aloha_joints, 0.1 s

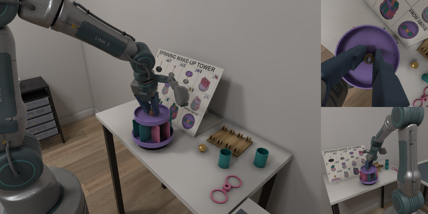R joints 5 4 121 18 41 131, 499 7 936, 29 17 -94, 53 -85 1, 20. Torso joints 21. Base. Camera 98 -618 1370, 49 72 -49, 82 -57 -2
[0.091, 0.063, 2.109, 0.312, 0.708, 2.285, 0.22, 0.021, 0.000, 0.000, 0.000]

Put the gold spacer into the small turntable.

[0.090, 0.063, 2.110, 0.308, 0.706, 2.298, 0.33, 0.021, 0.000, 0.000, 0.000]
